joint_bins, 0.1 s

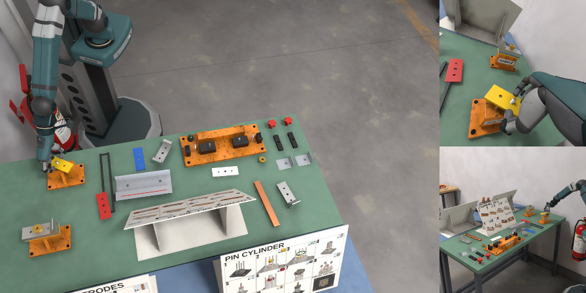R joints 81 36 94 12 20, 190 -636 99, 21 -2 -98, -12 -99 -1, 21, tips 16 22 107, 18 72 109, 6 45 63. Torso joints 612. Base. Camera 864 -1049 1259, -8 50 -86, 96 27 7

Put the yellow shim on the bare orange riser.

127 129 125 131 118 17 128 128 128 128 128 128 128 128 128 128 128 128 128
